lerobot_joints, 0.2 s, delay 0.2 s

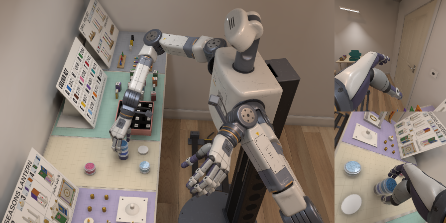R joints 68 51 -98 109 54 -37 23, 494 -128 884, 0 -1 -100, 66 75 -1, 62, tips 15 8 124, 24 85 126, 6 85 126, -10 41 64, -22 40 57. L joints -33 85 88 143 46 -109 104, 374 465 1403, 81 18 -56, -10 -90 -43, 96, tips 15 12 123, 21 -106 124, 4 -106 125, -13 -107 122, -28 -104 102. Torso joints 776. Base. Camera 575 1041 2192, -17 -71 -69, -98 20 3
{"right_j1.pos": 68.2, "right_j2.pos": 50.5, "right_j3.pos": -97.9, "right_j4.pos": 108.9, "right_j5.pos": 53.9, "right_j6.pos": -36.9, "right_j7.pos": 22.7, "right_grip.pos": 65, "right_thumb_x.pos": 14.8, "right_thumb_y.pos": 8.1, "right_thumb_z.pos": 124.4, "right_index_x.pos": 23.9, "right_index_y.pos": 84.9, "right_index_z.pos": 125.5, "right_middle_x.pos": 5.8, "right_middle_y.pos": 85.4, "right_middle_z.pos": 125.6, "right_ring_x.pos": -9.9, "right_ring_y.pos": 40.7, "right_ring_z.pos": 64.0, "right_little_x.pos": -21.9, "right_little_y.pos": 39.8, "right_little_z.pos": 56.8, "left_j1.pos": -32.8, "left_j2.pos": 84.8, "left_j3.pos": 87.6, "left_j4.pos": 142.6, "left_j5.pos": 46.4, "left_j6.pos": -109.4, "left_j7.pos": 104.3, "left_grip.pos": 100, "left_thumb_x.pos": 15.0, "left_thumb_y.pos": 12.0, "left_thumb_z.pos": 123.1, "left_index_x.pos": 21.1, "left_index_y.pos": -105.6, "left_index_z.pos": 124.2, "left_middle_x.pos": 4.0, "left_middle_y.pos": -106.2, "left_middle_z.pos": 125.3, "left_ring_x.pos": -12.6, "left_ring_y.pos": -106.9, "left_ring_z.pos": 121.5, "left_little_x.pos": -28.2, "left_little_y.pos": -104.4, "left_little_z.pos": 102.2, "t1.pos": 775.8, "forward.pos": 0.0, "left.pos": 0.0, "turn_left.pos": 0.0}

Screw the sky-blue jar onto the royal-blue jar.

{"right_j1.pos": 73.8, "right_j2.pos": 47.7, "right_j3.pos": -102.1, "right_j4.pos": 98.4, "right_j5.pos": 98.3, "right_j6.pos": -35.9, "right_j7.pos": -38.2, "right_grip.pos": 64, "right_thumb_x.pos": 14.9, "right_thumb_y.pos": 8.1, "right_thumb_z.pos": 124.5, "right_index_x.pos": 24.0, "right_index_y.pos": 84.7, "right_index_z.pos": 125.5, "right_middle_x.pos": 5.8, "right_middle_y.pos": 85.8, "right_middle_z.pos": 125.6, "right_ring_x.pos": -9.9, "right_ring_y.pos": 39.9, "right_ring_z.pos": 65.7, "right_little_x.pos": -21.0, "right_little_y.pos": 39.9, "right_little_z.pos": 58.8, "left_j1.pos": -32.8, "left_j2.pos": 84.8, "left_j3.pos": 87.6, "left_j4.pos": 142.6, "left_j5.pos": 46.4, "left_j6.pos": -109.4, "left_j7.pos": 104.4, "left_grip.pos": 100, "left_thumb_x.pos": 15.0, "left_thumb_y.pos": 11.9, "left_thumb_z.pos": 123.1, "left_index_x.pos": 21.1, "left_index_y.pos": -105.6, "left_index_z.pos": 124.2, "left_middle_x.pos": 4.0, "left_middle_y.pos": -106.2, "left_middle_z.pos": 125.3, "left_ring_x.pos": -12.6, "left_ring_y.pos": -106.9, "left_ring_z.pos": 121.5, "left_little_x.pos": -28.2, "left_little_y.pos": -104.4, "left_little_z.pos": 102.2, "t1.pos": 775.8, "forward.pos": 0.0, "left.pos": 0.1, "turn_left.pos": 0.0}
